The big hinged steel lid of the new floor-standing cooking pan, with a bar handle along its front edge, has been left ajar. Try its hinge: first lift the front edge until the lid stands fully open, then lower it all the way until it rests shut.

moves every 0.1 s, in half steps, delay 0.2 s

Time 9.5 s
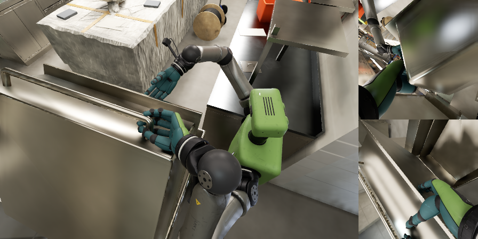C557 R473611353450480416452587508096t515488623i521605625m503606625r488606622l472605602e559642443 L475591302404505527475444421000t516448619i526438626m504446624r487426622l473447609e509647236

R471440404501494518500i501495502m503490502 L459466388520494498500
R471444401501494518500i501496501 L459470388519494496500r501505499
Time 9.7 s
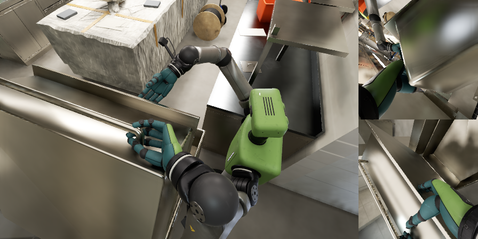C557 R470606344452480415448585510096t515488623i521603625m503606625r488606622l472605602e555638435 L471587291404504526475450417000t516448619i526439626m504446624r487425622l473447609e510648234

R474452407501496518500i501497501 L463476395517494498500
R476458416499496517500i501497501m503490502 L467480408516494499500
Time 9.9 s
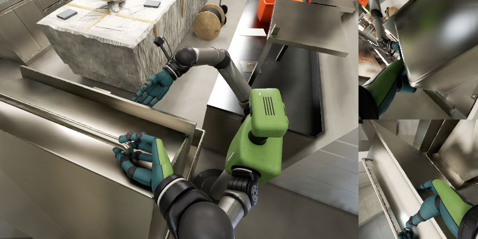C557 R467601336454480414445583510096t515488623i521603625m504606625r488606622l472605602e551635426 L467585281403504525476455414000t516447619i526439626m504446624r487425621l473447609e511649232

R480466428499496514500e486490434 L473484424513496499500
R484474441498496513500i500498501e494488446 L478486435511496498500
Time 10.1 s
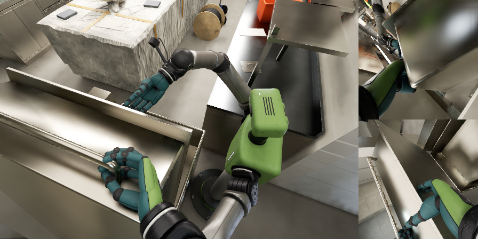C557 R464596327456479413441580511096t515488623i522603625m504607625r488606622l472605602e548633417 L463583271403504524477460411000t516447619i526440626m504446624r487425621l473447609e512649231

R488480454497496511500m503489502e499490460 L485488451
R490484463i500499500e498494469 L489490461506498500500
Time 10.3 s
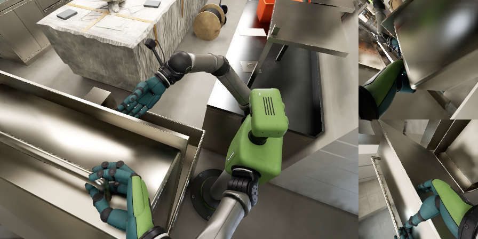C557 R463594322457479412439578512096t515488623i522603625m504607625r488606622l472605602e547632410 L460582265403504523477463410000t516447619i526440626m504446624r487425621l473447609e513649230

R494486470i500501500m503489502e498498480 L493492471506498500500
R495490474497496508500e496500487 Lr500504499
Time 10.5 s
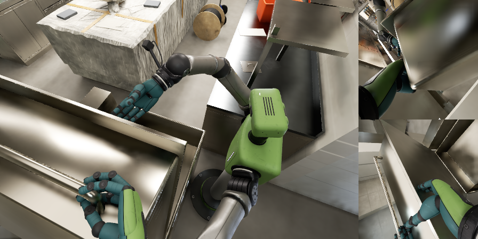C557 R461592317458479412437577512096t515488623i522602625m504607625r488606622l472605602e547630406 L458581260403505522477466409000t516447619i526440626m504447624r487424621l473447609e513648230

R495490474i500502499m504488503
Ri500502499m504487503 L494492476
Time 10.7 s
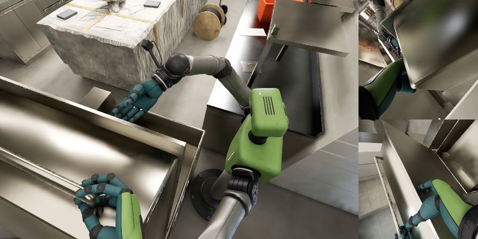C557 R461592317457479412437577512096t515488623i521602625m503608625r488606622l472605602e547629404 L458581259403505523477466409000t516447618i526440626m504446624r487424621l473447609e513649230

hold
R500496492494496505500i501503499m504486503 L499494490501500501500
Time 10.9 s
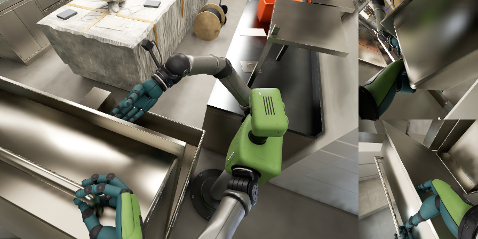C557 R461591317457479412437576513096t515488623i521603625m503608624r488606622l472605602e548629404 L458581259403504522478467408000t516447618i526439626m504446624r487423621l473447609e513649230

R512504519493496504500 L508496509500500503500
R525514551492496500500i501504498m503487502 L518498538494502503500e499498501
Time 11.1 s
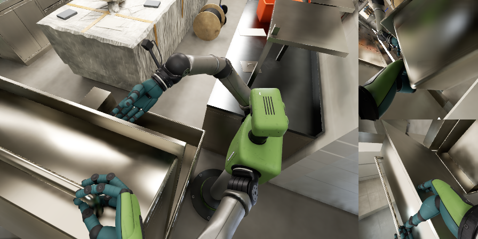C557 R461591317457480412437576513096t515488623i521603625m503608624r488606622l472605602e548629404 L458581259403505522478467408000t516446618i526439626m504446624r487423621l473447609e513649230

R534524583493500495500i500503499m500499500 L534500569490504504500i495519493m501505498r501503500e498498504
R539528601495500494500m498509499 L547504601486506505500m501502498r501503500e493498510
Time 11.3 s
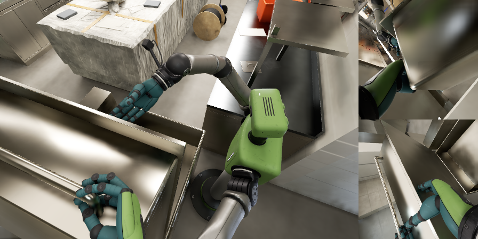C557 R462592318458478412437576511096t515488623i521603625m507599627r488606622l472605602e548629408 L458581260402504521479466408000t516448619i525441625m504448624r487424621l473447609e513649230

R541528606495500494500m497511498 L557510624483508505500e488498514
R540528605496500493500 L557516627481506504500m500501499r500503500e487494518
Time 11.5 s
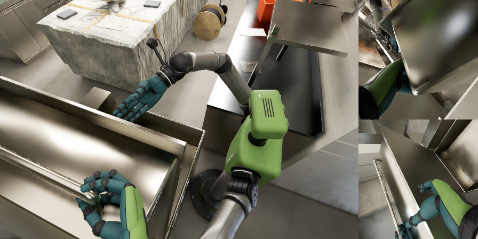C557 R465594325457477412438578510096t515488623i522604625m507595627r488606622l472605602e551631418 L459582263402504521479464409000t516454621i524447624m504452622r487428620l473447609e513649230

R537532599498502491500 L555520621481506506500t503476487r500503500e488490522
R539532601496502493500 L553524620481506506500e488488525
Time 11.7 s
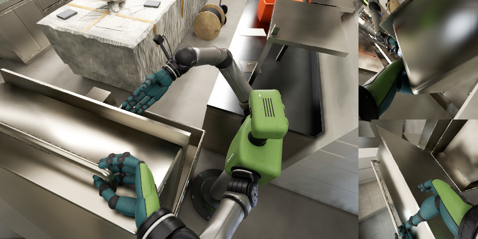C557 R468597334457476413439579509096t515488623i521605624m506601627r488606622l472605602e555633429 L462583271403503522478460411000t516454621i524447624m505452622r488429621l473447609e512649231

R537530599496500493500 L553526620481506504500r500503500e488484528
R534532599496500493500 L552530618481508504500e487480531
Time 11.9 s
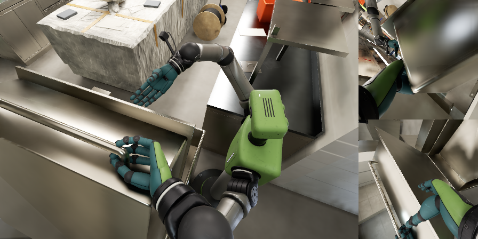C557 R473601347455477414442581508096t515488623i521606624m505606625r488606622l472605602e559637438 L468586284403503524477453415000t516453621i524447624m505452622r488430621l473447609e511649233

R534534599498502491500 L552534615481508504500i496514493e487480533
R537536599498502491500 L552540615481506504500r500503500e487478536
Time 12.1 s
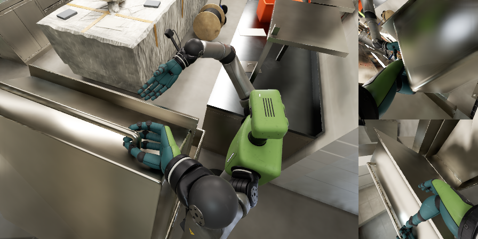C557 R477604357454476415445583507096t515488623i521606624m504606625r488606622l472605602e564641446 L472589295403503525477447418000t516453621i524447624m505452622r488431621l473447609e509648235

R537536599497502494500 L551542614481506504500e489478541
R536536598497502494500 L550546609483506502500e488476543
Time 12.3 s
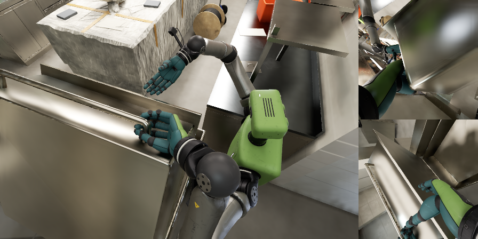C557 R480608367452477415447585506096t515488623i521606624m504606625r488606622l472605602e569645453 L476592305404504527476442422000t516453620i524446624m505452622r488432621l473447609e508646238

R534536596496500493500 L548548608483506502500i498515493r500504499
R533538598496500493500 L548552605483506502500
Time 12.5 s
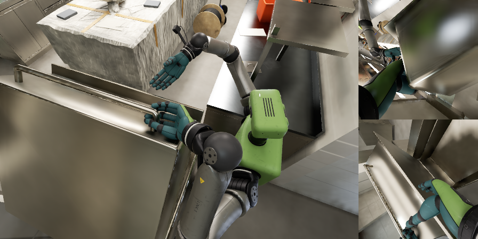C557 R484612378451477416449586506096t515488623i521606624m504606625r488606622l472605602e574650460 L480597316404504528476437427000t516453620i522446624m505452622r488432621l473447609e507644242

R534540596496502493500 L548556602482506501500
R536540595498502491500e558542531 L547560601480508502500t503477488
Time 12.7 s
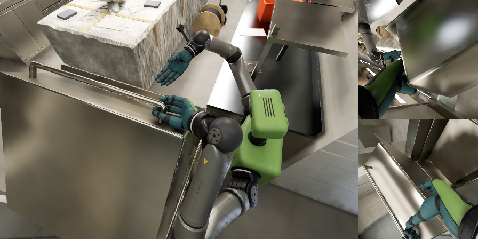C557 R487616388450477416452587505096t515488623i521606624m504606625r488606622l472605602e580656465 L484602325405505530475432431000t516453620i522446624m505452622r488432621l473447609e505642246

R535540593499502493500e557538526 L546562599480508502500
R533542592497502494500e556540522 L546564594482506501500
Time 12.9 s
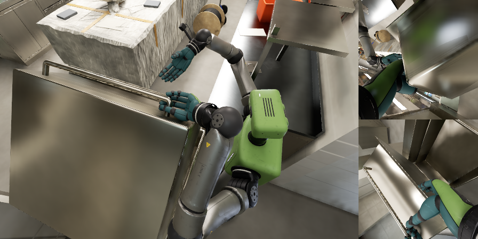C557 R491620398449477417454589504096t515488623i521606624m504606625r488606622l472605602e586662469 L488608335405507531474428436000t516453620i523446624m505452622r488433621l473447609e504640252

R535544593496502493500 L545566592483506499500
R536546595496502493500 L543570591482508498500e496480564
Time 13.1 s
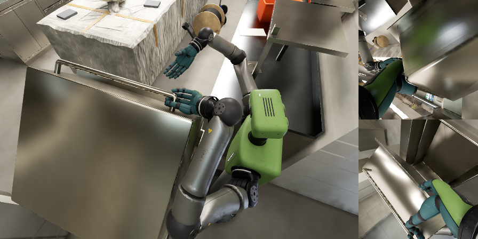C557 R493624406448478418456590504096t515488623i521606624m504606625r488606622l472605602e592666472 L491613342406508532473424440000t516452620i523446624m505452622r488433621l473447609e503638258

R536546592496502493500 L542572587480508499500
R536548592498502491500 L542576584480506499500
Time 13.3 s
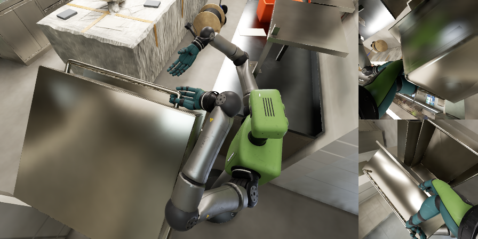C557 R498629418446478418459591503096t515488623i521606624m504606625r488606622l472605602e598670474 L495621353406510533472420447000t516452620i523446624m505452622r488434621l473447609e502636264

R533548589498502491500 L541578582482506498500
R535548588496502493500 L539580578480508496500
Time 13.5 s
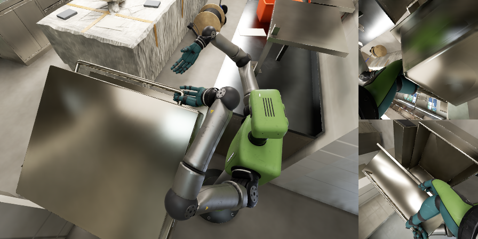C557 R501634428445479419461592502096t515488623i521606624m504606625r488606622l472605602e604675476 L498629361407513534471417453000t516452620i523446624m505452622r488434621l473447609e502635270

R538550588496502493500 L540584575480508496500
R535550582499502493500 L538584574480508496500
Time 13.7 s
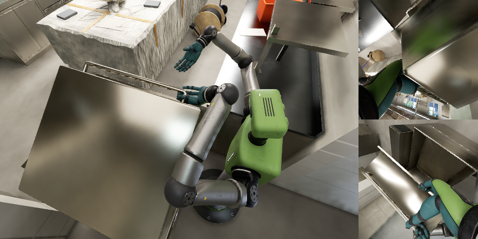C557 R505640437444480420464593501096t515488623i521606624m504606625r488606622l472605602e609678476 L501636369408516535470414459000t516451620i523445624m505452622r488434621l473447609e501634278

R531546572499502493500 L537586569479508495500e504502578
R529540561497500494500 L537590567480506494500t503480490i497517493m500502499e506506577
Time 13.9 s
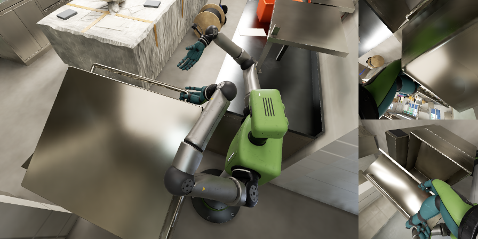C557 R509645447443480421467594500096t515488623i521606624m504606625r488606622l472605602e614681476 L504645377409519536468412466000t516451620i523445624m505452622r488435621l473447609e500634286

R524532549496500496500 L536590562481506491500i497516493r500502500
R517524536499502496500 L533590559481508491500
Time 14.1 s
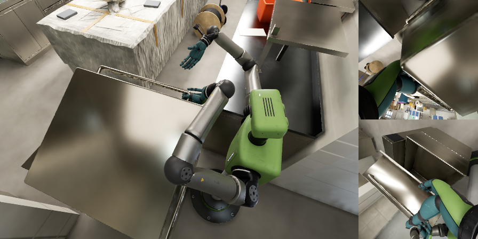C557 R512650454442481421469595500096t515488623i521606624m504606625r488606622l472605602e617683476 L507654384410523536466410473000t516451620i523445624m505452622r488435621l473447609e500635294

R513518526 L533594556481508491500t503480489i496517492r500502500
R508510514 L532596555482506489500r500502500
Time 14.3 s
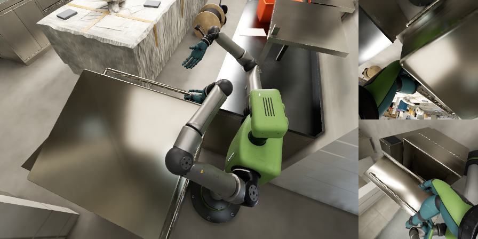C557 R514653459442481421470595499096t515488623i521606624m504606625r488606622l472605602e619684476 L509661389410526536464409478000t516451620i524445625m505452622r488436620l473447609e500637301

L532598552484506485500r500502500e506530565
L531600548488506484500i493514494r500502500e514516553
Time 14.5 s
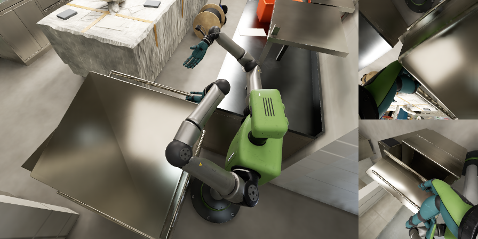C557 R516656463441481422472596499096t515488623i521606624m504606625r488606622l472605602e621685476 L512673396413533536460409486000t516451620i524445625m505452622r488437621l473447609e500640309

L529600544489506483500t502479489m500499500r500502500e509522548
L528600539491504481500t503480489i494515493r500502500e499540550
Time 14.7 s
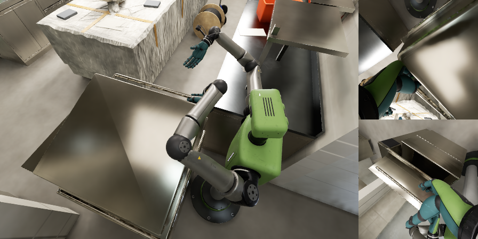C557 R516656463441481422472596499096t515488623i521606624m504606625r488606622l472605602e621685476 L514684401415539535456411492000t517451620i527447624m505454621r488438621l473447609e500643316

L525602539492502480500i498518492m500501500e490562551
L523596533495502480500i499519491r500503499e487572545
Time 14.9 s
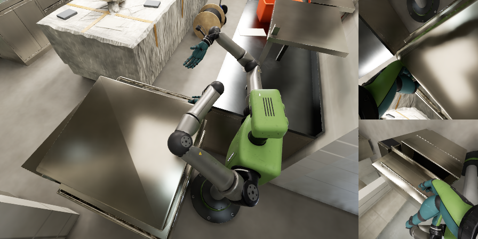C557 R516656463441481422472596499096t515488623i521606624m504606625r488606622l472605602e621685476 L515694405417545534451413495000t515450620i521445625m505453621r488439621l473447609e501645320

L522584526496500481500t504481490
L519566521496500484500i501520491m500502499
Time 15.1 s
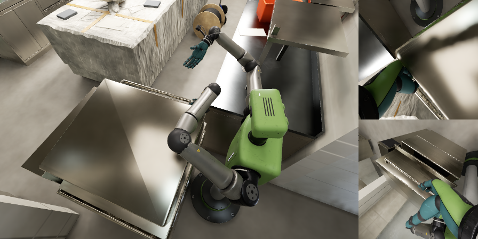C557 R516656463441481422472596499096t515488623i521606624m504606625r488606622l472605602e621685476 L517705409421552533445417498000t515450620i521445625m505452621r488439621l473447609e500651325

L516554515498500489500
L515540510499500493500i499518492
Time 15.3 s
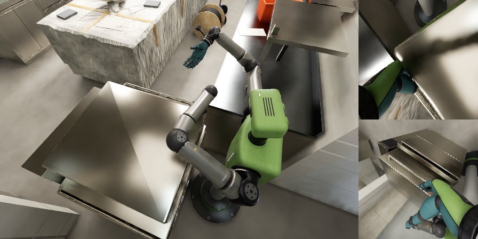C557 R516656463441481422472596499096t515488623i521606624m504606625r488606622l472605602e621685476 L518714412424557531439420499000t515450620i520445625m504452622r488439621l473447609e499658329

L515530508499500496500i498517492
L514520503
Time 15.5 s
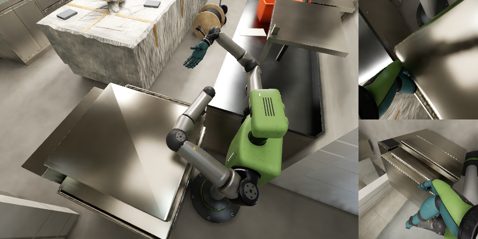C557 R516656463441481422472596499096t515488623i521606624m504606625r488606622l472605602e621685476 L519720414426561530436423500000t515450620i522446625m504452622r488440621l473447609e498662331

L513510502i502521490
hold
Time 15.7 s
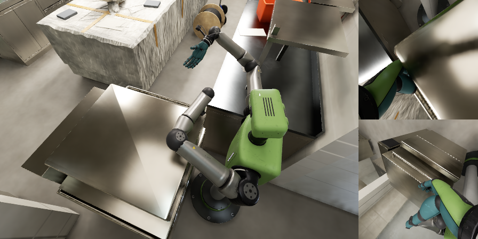C557 R516656463441481422472596499096t515488623i521606624m504606625r488606622l472605602e621685476 L519723414427562529435424500000t514451620i517444625m504452622r488440621l473447609e498664332

Lr500501500
Lt504481490i497514493
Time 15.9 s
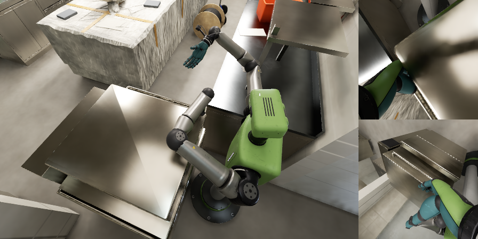C557 R516656463441481422472596499096t515488623i521606624m504606625r488606622l472605602e621685476 L519724415427562529435424500000t515451620i519444625m504452622r488440621l473447609e498665332

L513504502t502491496i498507497m500501500
L515502502t499500500i499499500m499500500r500500499
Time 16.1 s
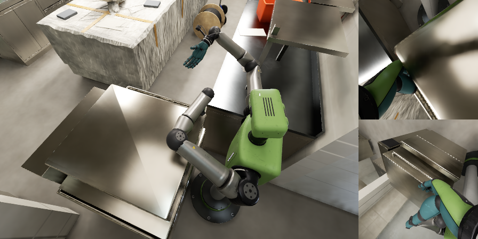C557 R516656463441481422472596499096t515488623i521606624m504606625r488606622l472605602e621685476 L519724415427562529435424500000t515451620i523447624m504452622r488440621l473447609e498665332

Lt500501500i501500500m500499500r500499500l500499500
L517500503t500501500i500499500m500498500r500498500l500498500
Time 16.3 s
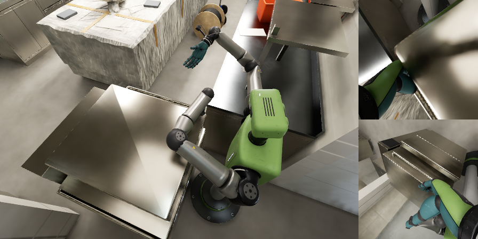C557 R516656463441481422472596499096t515488623i521606624m504606625r488606622l472605602e621685476 L519724415427562529435424500000t515451620i522446624m504452622r488440621l473447609e498665332

L517498503t500502500i500498500m500497500r500497500l500497500
L515496505t499502500i500497500m500496500r500496500l500496500
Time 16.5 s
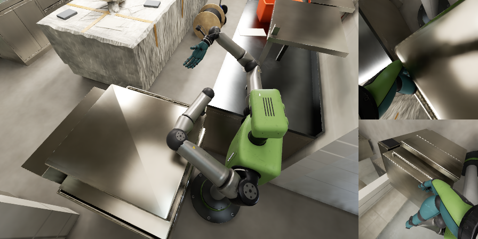C557 R516656463441481422472596499096t515488623i521606624m504606625r488606622l472605602e621685476 L520724415427562529435424500000t515453620i523445625m504452622r488440620l473447609e498665333

L513496505t499511501i500491500m500490500r500490501l500487500
L511496503t499522502i499485500m500478501r500485501l500482500
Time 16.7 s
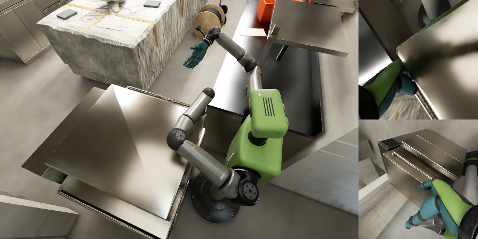C557 R516656463441481422472596499096t515488623i521606624m504606625r488606622l472605602e621685476 L521724415428562529435424500000t516456621i523444625m504449623r488439621l473446609e499665333

L516492499t500531502i499481501m501472500r500486501l500480500
R500500500 L519486494t500527501i499480500m501474500r500483500l500480500
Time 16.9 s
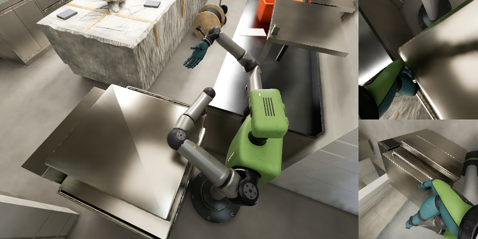C557 R516656463441481422472596499096t515488623i521606624m504606625r488606622l472605602e621685476 L522723415428562530435424500002t515460622i523441625m504444624r487435621l473442609e499665333

L526472490t500516500i499485500m500486500r500485500
L536458486t500506500m500495501r500490500
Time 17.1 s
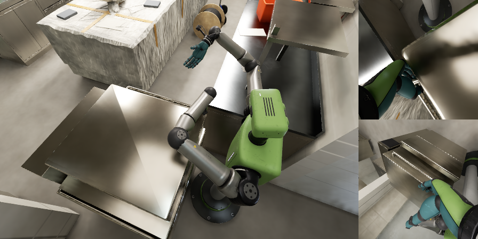C557 R516656463441481422472596499096t515488623i521606624m504606625r488606622l472605602e621685476 L523723415428562530435424500032t515476624i522430625m504428624r487425622l473428609e500664334

L539444480r500497500l500497500e516462496
L538430476r500502500l500498500e523436487
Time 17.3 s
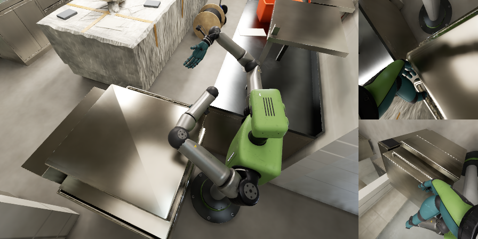C557 R516656463441481422472596499096t515488623i521606624m504606625r488606622l472605602e621685476 L526720414428562530435424500059t515490624i522418625m505415624r487415622l473417609e500662334

L532420473r500503500l500498500e536408475
L525416474e540406466
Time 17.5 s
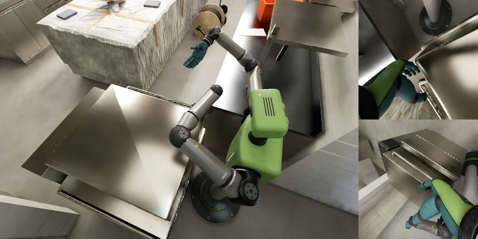C557 R516656463441481422472596499096t515488623i521606624m504606625r488606622l472605602e621685476 L530714412428562530435424500062t515492624i521415625m504414625r487411622l473415609e502658333

L518416472l500499500e543410458
L513416469e544416451
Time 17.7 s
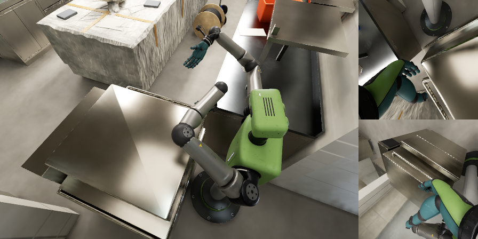C557 R516656463441481422472596499096t515488623i521606624m504606625r488606622l472605602e621685476 L534705409428562530435424500062t515492624i521415625m504414625r487413622l472413609e505649331

L510420469e542428451
L507426472e536442456
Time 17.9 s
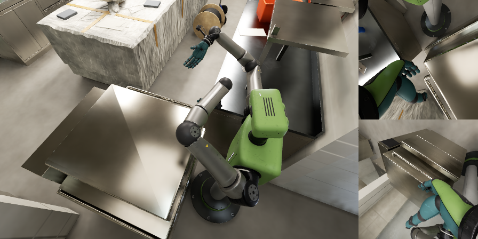C557 R516656463441481422472596499096t515488623i521606624m504606625r488606622l472605602e621685476 L536696406428562530435424500062t515492624i521415625m504414625r487414622l472412609e510639326

L505440476e523464465
L504454480e518474475
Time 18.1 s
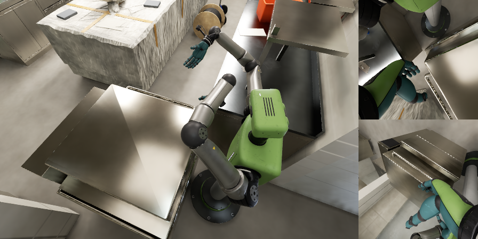C557 R516656463441481422472596499096t515488623i521606624m504606625r488606622l472605602e621685476 L537687403428562530435424500062t515492624i521415625m504414625r487414622l472412609e515631321

L500474489e515482484
L500490497
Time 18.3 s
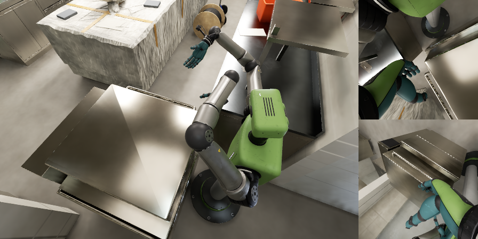C557 R516656463441481422472596499096t515488623i521606624m504606625r488606622l472605602e621685476 L538680400428562530435424500062t515492624i521415625m504414625r487414622l472412609e517626316

L500498500
hold
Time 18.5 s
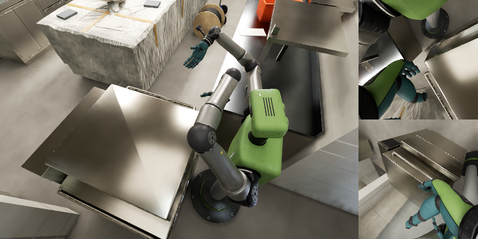C557 R516656463441481422472596499096t515488623i521606624m504606625r488606622l472605602e621685476 L538677399428562530435424500062t515492624i521415625m504414625r487414622l472412609e519624314

hold
hold
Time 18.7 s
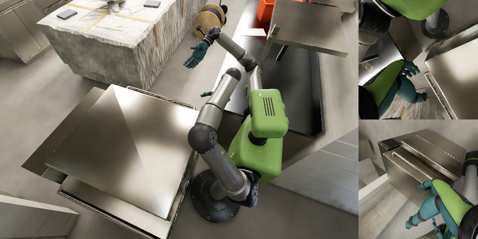C557 R516656463441481422472596499096t515488623i521606624m504606625r488606622l472605602e621685476 L538677399428562530435424500062t515492624i521415625m504414625r487414622l472412609e519624314

hold
hold
